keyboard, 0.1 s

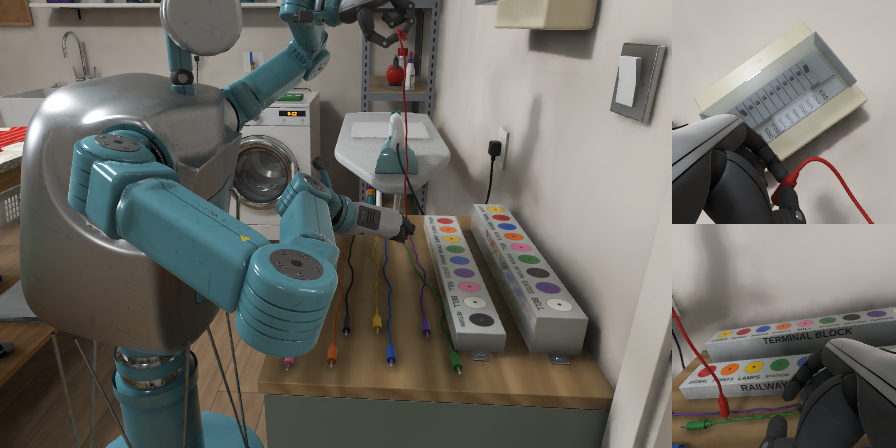R 95 363 861, 22 61 76, 96 1 -28, 10, tips 17 29 106, 18 65 108, 7 44 75. L 131 21 998, 68 70 -22, -71 71 4, 1, tips 17 -34 106, 18 -57 108, 6 -44 65. Base. Camera 436, 0 37 93, 100 0 0

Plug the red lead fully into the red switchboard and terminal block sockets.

L> x1
